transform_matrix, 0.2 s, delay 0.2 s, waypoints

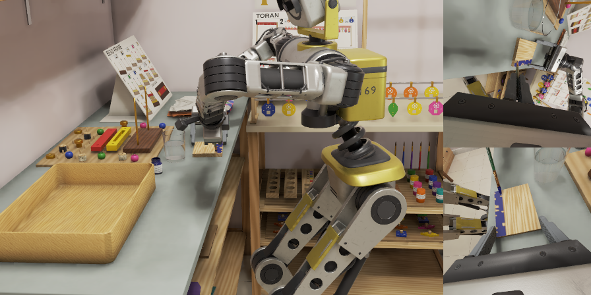R 300 -301 17, 13 73 -67, 98 -18 0, 89. L 305 -108 89, -13 -76 -64, -11 -63 77, 5. Base. Camera 506 1539 591, -13 -94 -31, -99 14 -4
right matrix: 0.119 0.984 0.133 0.300 0.660 -0.178 0.729 -0.301 0.741 0.002 -0.671 0.017; gripper: 0.089
left matrix: 0.986 -0.108 -0.130 0.305 -0.169 -0.627 -0.760 -0.108 0.000 0.771 -0.637 0.089; gripper: 0.005
base: 0.000 0.000 0.000

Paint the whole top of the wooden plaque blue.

right matrix: 0.118 0.984 0.133 0.300 0.661 -0.178 0.729 -0.301 0.741 0.002 -0.672 0.018; gripper: 0.079
left matrix: 0.984 -0.113 -0.137 0.308 -0.178 -0.635 -0.752 -0.091 -0.002 0.764 -0.645 0.091; gripper: 0.000
